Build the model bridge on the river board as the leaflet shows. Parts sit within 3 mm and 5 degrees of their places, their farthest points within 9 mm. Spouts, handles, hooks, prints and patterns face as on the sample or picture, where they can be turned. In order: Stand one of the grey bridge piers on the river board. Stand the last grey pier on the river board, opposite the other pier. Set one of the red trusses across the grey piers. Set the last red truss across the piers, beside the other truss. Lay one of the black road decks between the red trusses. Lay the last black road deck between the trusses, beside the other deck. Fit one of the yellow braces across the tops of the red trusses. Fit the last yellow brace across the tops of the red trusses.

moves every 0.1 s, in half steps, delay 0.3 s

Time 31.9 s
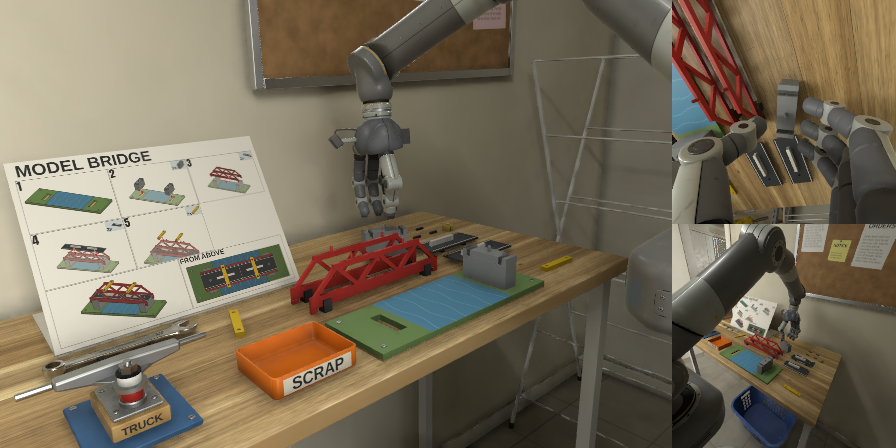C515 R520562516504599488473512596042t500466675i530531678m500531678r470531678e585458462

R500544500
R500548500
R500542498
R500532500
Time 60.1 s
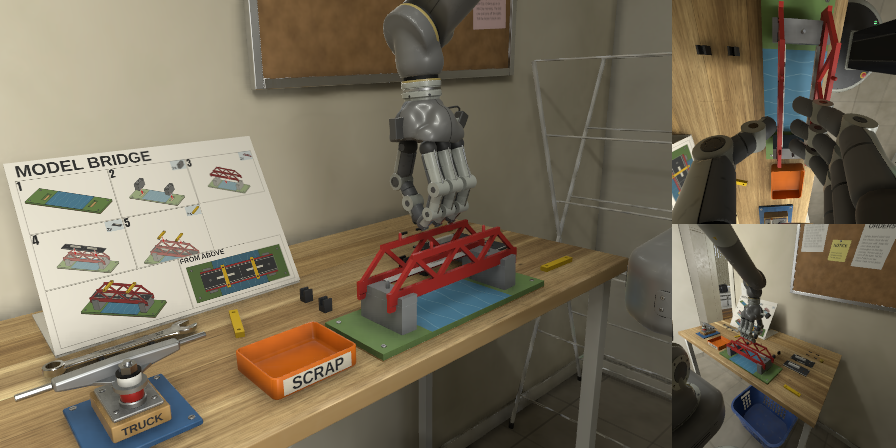C515 R533550459505600494560493420017t500478676i530519678m500518678r470519678e593429408

hold
Rt500497502i500506502m500504502r500506502
Rt500480506i500522505m500521506r500522505
Rt500459507i500571499m500540506r500571500
Rt500442501i500583489m500559500r500583489
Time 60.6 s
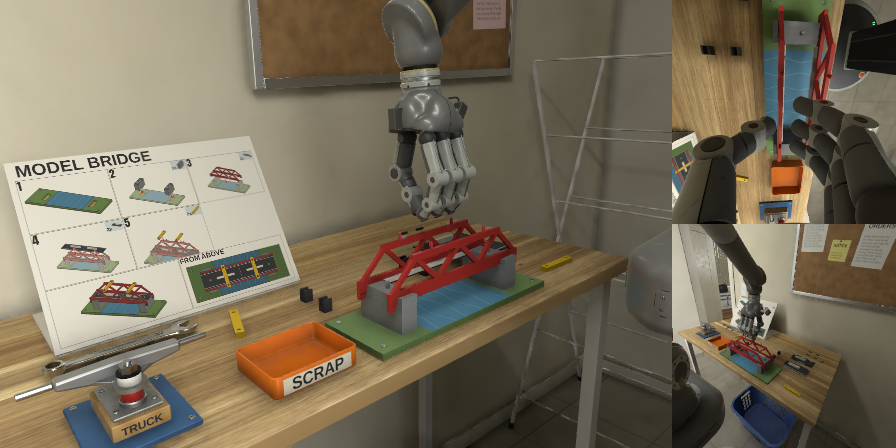C515 R533548459505600494560493420018t500478676i530519678m500519678r470519678e594428408

Rt500445495i500572481m500548496r500572481
Rt500462492m500535493
Rt500481494i500516490r500516490
Rt500491497i500514489r500514489
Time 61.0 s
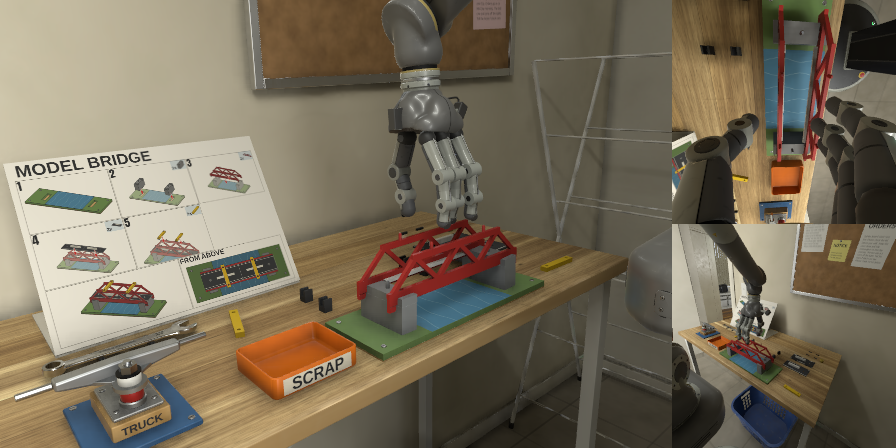C515 R533548459505600494560492420087t500446683i530577682m500555685r470577682e594428408

Rr500511491
R505500506500496500500t500506499m500491500
R509502515500486500500t500512499m500487500
R519506530500474502500t500510499m500488500
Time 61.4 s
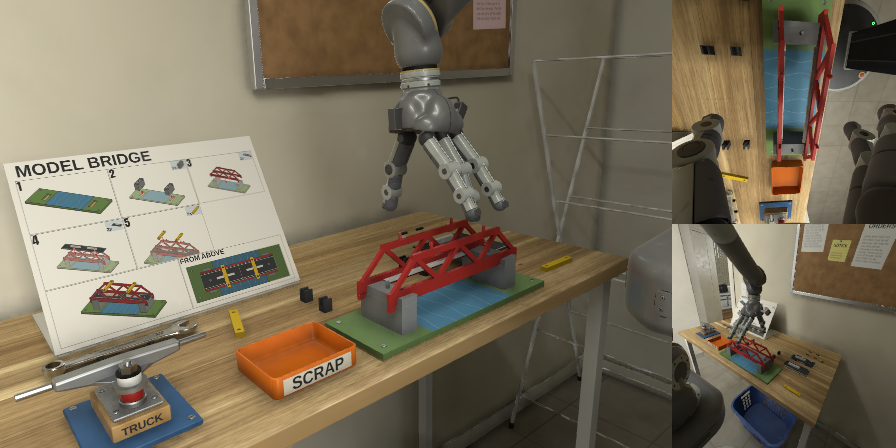C515 R533548459505600494560492420152t500410677i530616664m500589678r470616664e594429408

R528510546500462502500t500509499m500489500
R535512555500454502500t500508500m500489500
R538512559502450502500t500508500m500488500
R538512561502448502500t500507500m500489500
